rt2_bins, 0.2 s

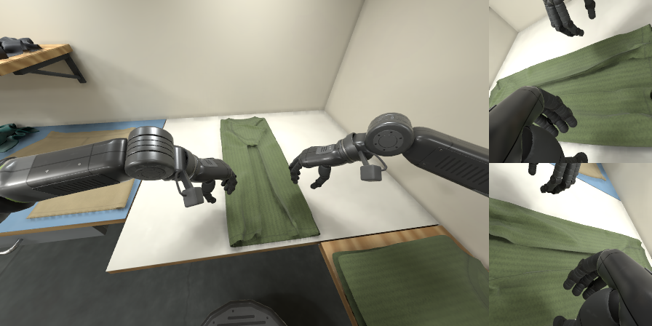R 453 -202 97, 1 1 -100, 51 86 1, 35, tips 15 22 124, 21 72 125, 4 72 126, -12 73 122, -28 75 109. L 421 43 97, 0 0 -100, -59 81 0, 34, tips 15 -23 124, 21 -71 125, 4 -72 125, -12 -73 121, -28 -75 109. Base. Head -3 35. Camera 160 -6 472, 71 -4 -70, -5 -100 1

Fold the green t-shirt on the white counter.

0 115 127 126 128 129 149 161 128 128 128 128 128 128 128 128 128 128 128 128 128 128 128 117 123 126 128 128 110 159 128 128 128 128 128 128 128 128 128 128 128 128 128 128 128 128 128 128 128 128
